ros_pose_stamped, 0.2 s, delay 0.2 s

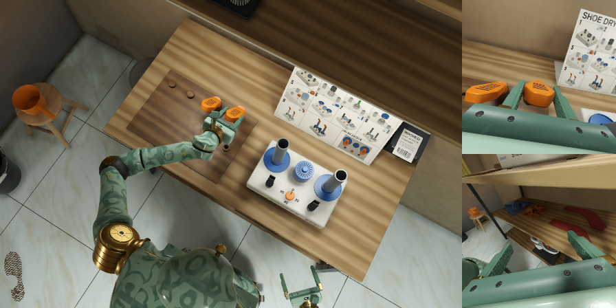R 287 -258 702, 68 63 -37, 70 -71 5, 110. L 629 229 964, 89 -3 -46, -3 -100 0, 54. Base. Camera 144 -47 2266, 26 15 -95, 51 -86 0
right_pose: {position: {x: 0.2868, y: -0.2578, z: 0.7019}, orientation: {x: -0.762, y: -0.326, z: -0.525, w: 0.192}}
right_gripper: {position: 0.1100}
left_pose: {position: {x: 0.6289, y: 0.2287, z: 0.9638}, orientation: {x: 0.855, y: -0.015, z: 0.518, w: 0.007}}
left_gripper: {position: 0.0538}
base: {forward: 0.0000, left: 0.0000, turn_left: 0.000}

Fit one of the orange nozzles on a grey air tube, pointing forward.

right_pose: {position: {x: 0.2868, y: -0.2581, z: 0.7018}, orientation: {x: -0.762, y: -0.326, z: -0.525, w: 0.192}}
left_pose: {position: {x: 0.6255, y: 0.1573, z: 1.0288}, orientation: {x: 0.857, y: -0.010, z: 0.515, w: 0.007}}
left_gripper: {position: 0.0439}
base: {forward: 0.0000, left: -0.0001, turn_left: 0.000}
